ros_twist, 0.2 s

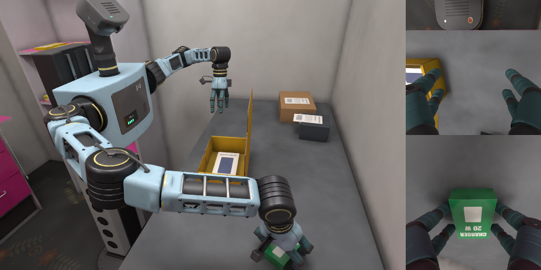R 638 -259 800, 16 26 -95, -86 52 0, 67, tips 18 -43 131, 19 40 131, -19 36 131, -19 -38 131. L 351 288 916, 1 -20 -98, 0 98 -20, 97, tips 19 57 131, 19 -57 131, -19 -57 131, -19 57 131. Base. Camera 593 -657 1342, -29 82 -50, 95 29 -7

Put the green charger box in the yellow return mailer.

right_twist: {linear: {x: 0.000, y: 0.000, z: 0.000}, angular: {x: 0.00, y: 0.00, z: 0.00}}
right_gripper: {position: 0.058}
right_thumb: {thumb_x: -0.001, thumb_y: 0.016, thumb_z: -0.001}
right_index: {index_x: 0.000, index_y: 0.008, index_z: 0.000}
right_middle: {middle_x: 0.000, middle_y: -0.020, middle_z: 0.000}
right_ring: {ring_x: 0.000, ring_y: 0.022, ring_z: 0.000}
left_twist: {linear: {x: 0.000, y: 0.000, z: 0.000}, angular: {x: 0.00, y: 0.00, z: 0.00}}
left_gripper: {position: 0.097}
left_thumb: {thumb_x: 0.000, thumb_y: 0.000, thumb_z: 0.000}
left_index: {index_x: 0.000, index_y: 0.000, index_z: 0.000}
left_middle: {middle_x: 0.000, middle_y: 0.000, middle_z: 0.000}
left_ring: {ring_x: 0.000, ring_y: 0.000, ring_z: 0.000}
cmd_vel: {linear: {x: 0.000, y: 0.000}, angular: {z: 0.00}}
